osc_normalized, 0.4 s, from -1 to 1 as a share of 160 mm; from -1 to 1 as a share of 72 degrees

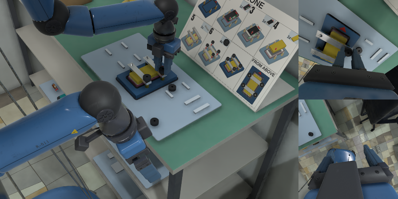R 369 -149 1025, 36 9 -93, 28 -96 2, 94. L 469 293 898, 0 0 -100, 78 -63 0, 24. Base. Camera 324 -647 1723, 8 69 -72, 100 -10 1

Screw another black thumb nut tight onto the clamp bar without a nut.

[0.000, 0.000, 0.000, 0.000, 0.000, 0.000, -1.00, 0.002, -0.002, -0.001, 0.001, 0.000, -0.201, 0.16, 0.000, 0.000, 0.000]
